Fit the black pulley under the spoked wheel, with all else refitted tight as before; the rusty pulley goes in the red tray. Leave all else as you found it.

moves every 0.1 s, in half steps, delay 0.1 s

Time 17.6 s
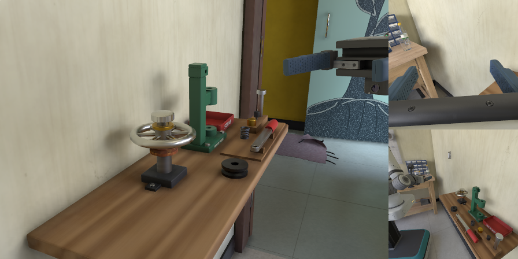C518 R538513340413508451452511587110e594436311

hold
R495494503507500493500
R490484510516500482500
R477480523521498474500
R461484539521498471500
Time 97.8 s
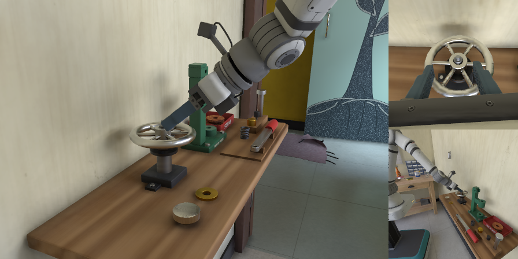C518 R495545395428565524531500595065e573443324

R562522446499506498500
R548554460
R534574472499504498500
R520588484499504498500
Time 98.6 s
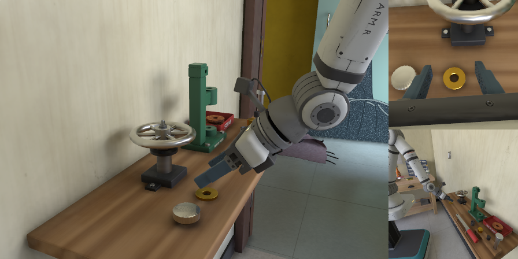C518 R508569385430566528537500593065e570448332

hold
R500500500
hold
R500502500500500500489
R497510502
R494522502
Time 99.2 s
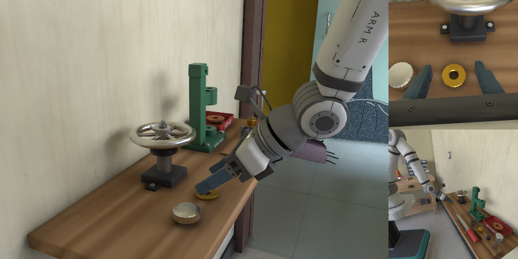C518 R507570385430566528537500593063e569449333

R494524502
R498518501
R500510500
R502508499
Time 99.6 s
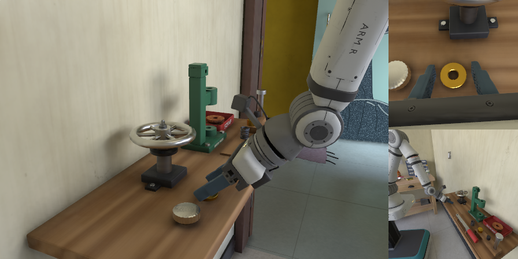C518 R507574385430566528537500593054e566451336

hold
hold
hold
R500500500500500500460
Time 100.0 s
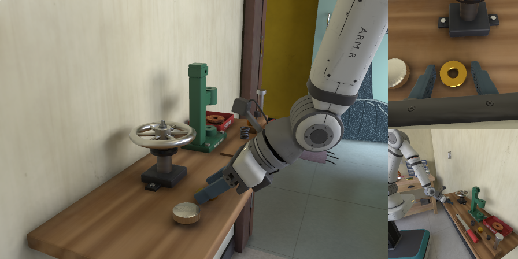C518 R507575385430566528537500593054e566452337

R500500500500500500460
R500498500498500501460
hold
R500500500500500500460
R500500500502500499490
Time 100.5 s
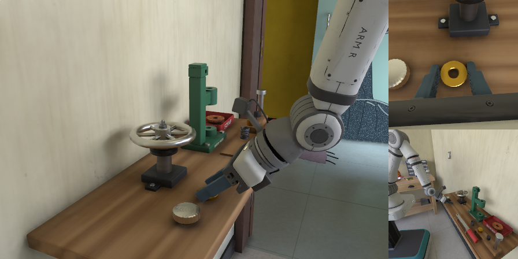C518 R507575385430565528537500593041e566452337

R500500500500500500490
R500500500500500500490
hold
hold
hold
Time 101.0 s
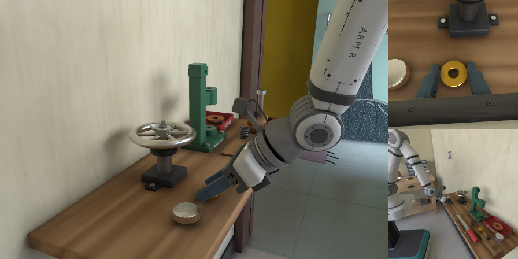C518 R507575385430565528537500593041e566452337

hold
R500472500
R499444498
R499416498
R497406499500498500500
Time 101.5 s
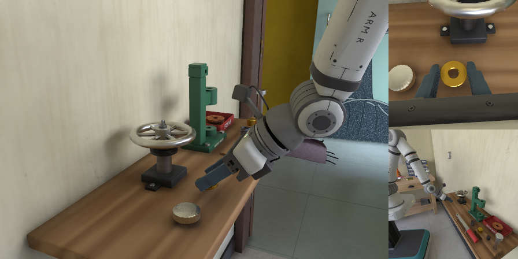C518 R506565385430566528537500593041e571446329

R495398503
R493400507
R482414517
R468434527498498501500
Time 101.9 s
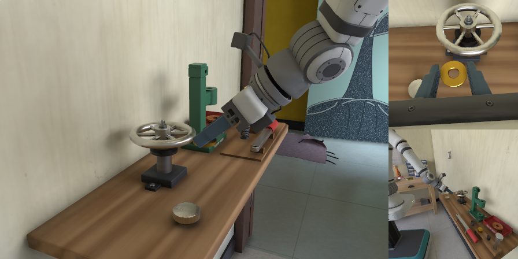C518 R505545387430566528536499593041e578439316

R448456545
R435472557
R430492560
R435506554
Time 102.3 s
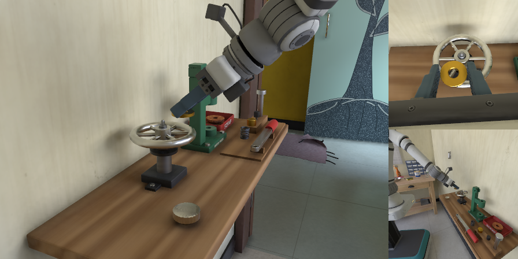C518 R492539397430566526535500594041e573442322

R457516539
R479520519
R495512506
hold
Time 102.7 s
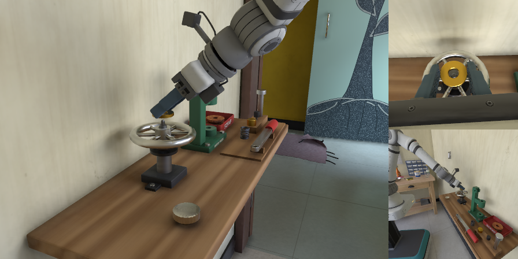C518 R486542403429566527536500593041e568446327

hold
hold
R502510499
R501520497
R500524500
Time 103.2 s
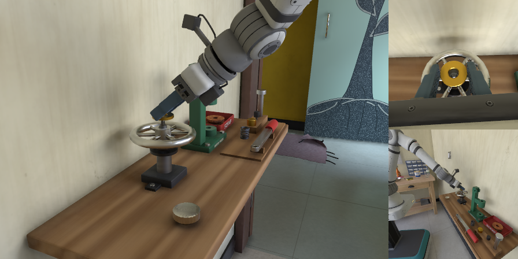C518 R486545403429566527536500593041e568447328

R500518500
R502512499
R502508499500500500514
R500506500
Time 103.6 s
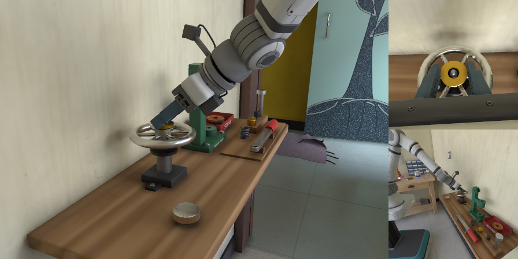C518 R486547403429565527536500593044e567448330

hold
hold
hold
hold
R512490489498488489511
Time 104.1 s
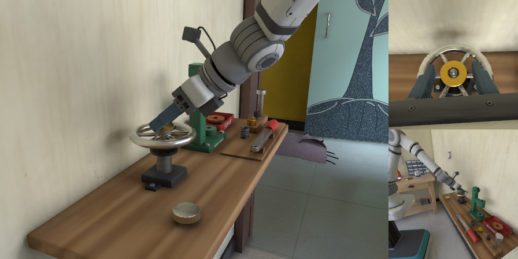C518 R486548403429566527536500593055e566448330

R523482477493478478500
R531480464491474472500
R532486451492474471500
R528494435494474470500
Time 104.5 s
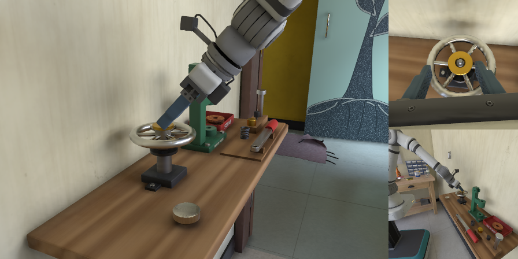C518 R492545396439578512519500598066e570445326

R524498421496474469500
R519508417499474470500
R518516420499474470500
R515532429499474470500
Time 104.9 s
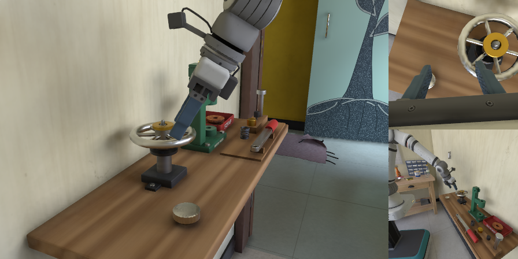C518 R496546380456590501501499600066e570442319

R511546434501474470500
R508562444501474470500
R506566452504474471500
R505566468504474471500
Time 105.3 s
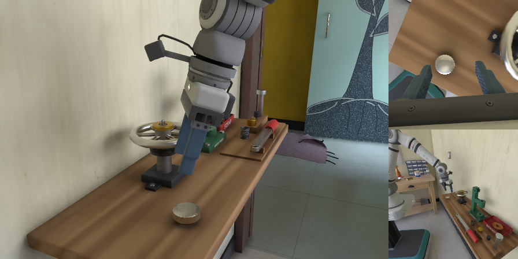C518 R498557368477597496482500598066e564444318

R505560479507474471500
R508544490508474473500
R508528497509476474500
R504512499506486484500
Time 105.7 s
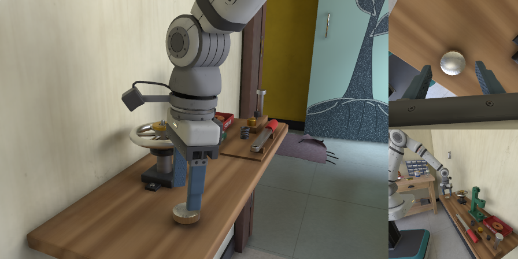C518 R500567365497600499464500593066e555448320

hold
hold
hold
R500518500500500500489
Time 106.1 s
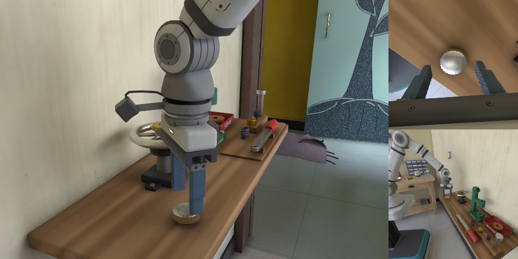C518 R500568365500600500462500593066e554449320

R500536500
R500538500
R498526501
R500516500
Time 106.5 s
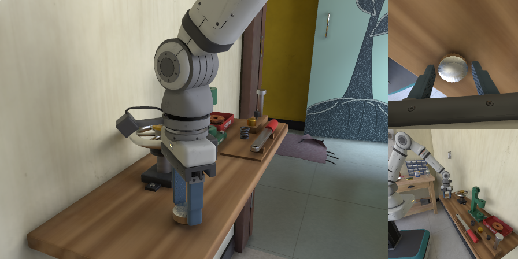C518 R500574365500600500462500593055e551451323

R500510500
hold
hold
R500500500500500500460
R500500500500500500460
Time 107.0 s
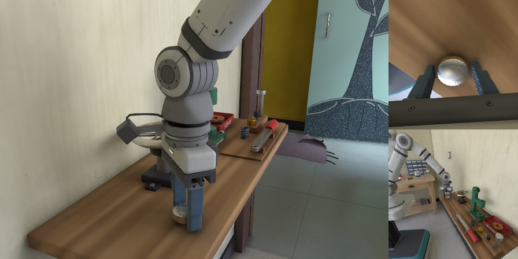C518 R499575365500600500462500593055e551452323

R500500500500500500460
R502498499500500500460
R500500500500500500490
R500500500500500500490
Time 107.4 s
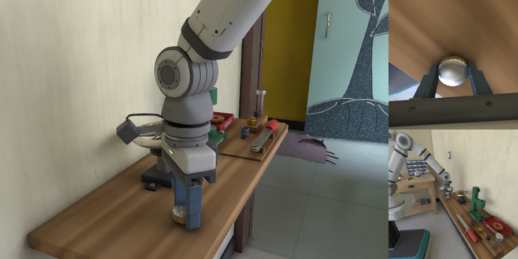C518 R500576365500600500462500593043e551452323

R500500500500500500490
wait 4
R499474503500486500500
R499446506500472500500
R496420515500464500500
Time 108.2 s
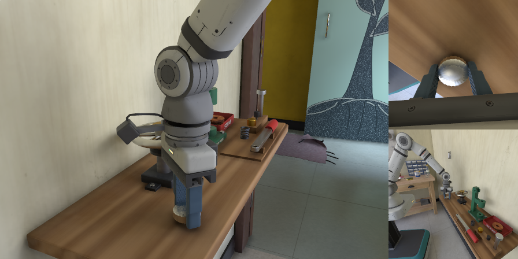C518 R499572366500600500456500590043e553450322

R492408527500464500500
R488408542500464500500
R483412553500464500500
R479424565500464500500
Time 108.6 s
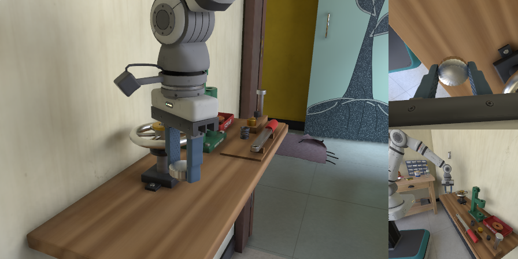C518 R498554372500600500434500575043e557447320

R476434575500466500500
R474448583500466500500
R473460588501466502500
R473482588501464502500
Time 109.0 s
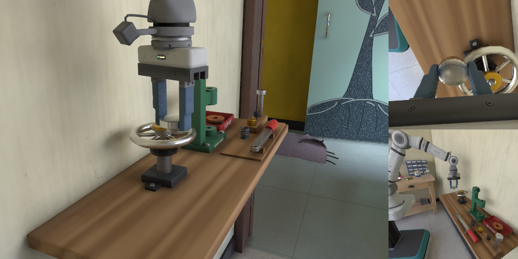C518 R492541388500600500417500556043e554453328

R475500580501464502500
R484514555500464500500
R492520527503468501500
R497512507503480501500
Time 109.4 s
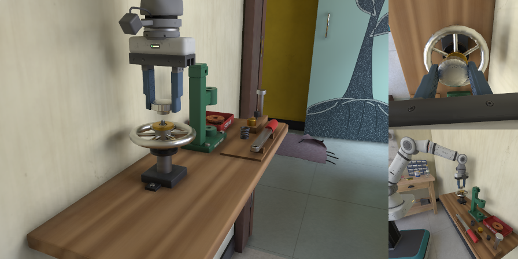C518 R488542403500600499406500533043e549461337

hold
R500500500
hold
hold
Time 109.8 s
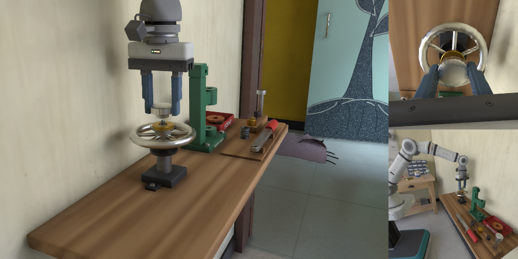C518 R488543403500600500404500528043e549461337

R500506500
R499514498
R499514498
R500508500500506500500
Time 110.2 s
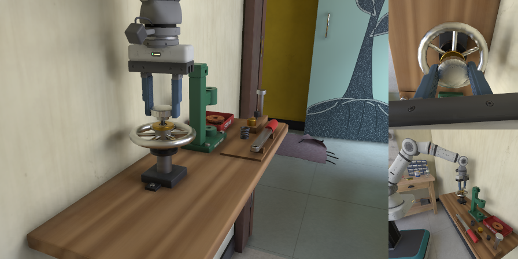C518 R488545403500600500404500528043e548462337

R500504500500538500500
R500504500498572501500
R500504500498592501500
R500504500500596500500
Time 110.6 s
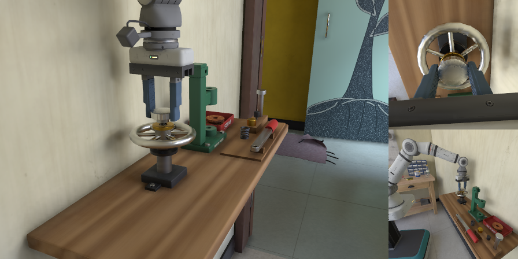C518 R488545403500600500419500558043e548462337

R500504500499596498500
R500504500497590499500
R500504500498558501500
hold
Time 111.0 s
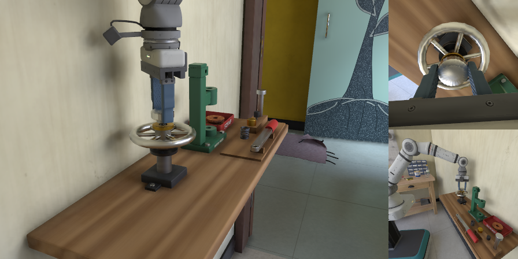C518 R488545403500600501470499595043e548461337

hold
R500504500499502498500
hold
hold
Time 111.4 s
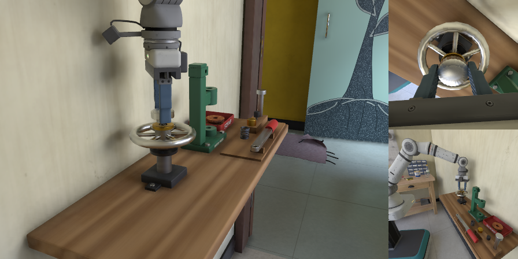C518 R488545403500600501474499597043e548461337

R500504500498500501510
R500504500498500501509
R500504500499500498500
hold
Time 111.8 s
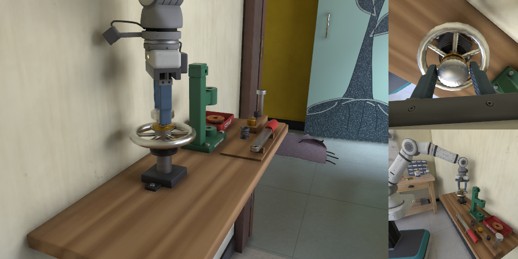C518 R488546403499600500474500597053e548462337

R500498500500492500500
R500498500500454500500
R502498499501412502500
R502500499501390502500
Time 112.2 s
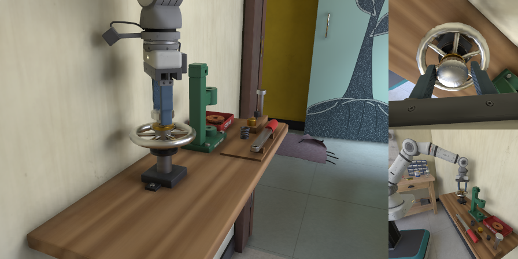C518 R488546403500600500454500589052e548462337

R500498500501384502500
R500500500502384499500
R500500500502384499500
R502500499501384502500
